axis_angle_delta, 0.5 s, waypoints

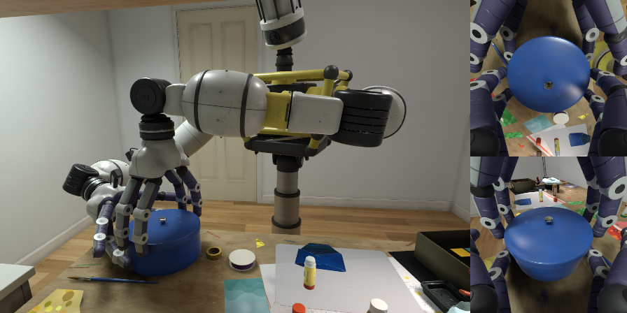R 743 -93 57, -7 94 -32, 100 8 0, 202, tips 29 -159 208, 29 164 206, -29 104 238, -29 -104 238. L 740 -60 91, 0 -2 -100, -100 -8 0, 192, tips 30 109 235, 29 -109 234, -29 -106 234, -29 105 234. Camera 1173 451 430, -82 -53 -24, -54 84 -2

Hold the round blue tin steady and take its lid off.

right position: 0.0 0.0 -0.2; thumb: 0.0 0.1 0.1; index: 0.0 -0.1 0.1; middle: 0.0 -1.1 0.2; ring: 0.0 1.2 0.2
left position: 0.0 0.0 0.4; gripper: 17.4; thumb: 0.0 -3.4 0.6; index: 0.0 5.5 0.6; middle: 0.0 5.1 0.6; ring: 0.0 -5.0 0.6
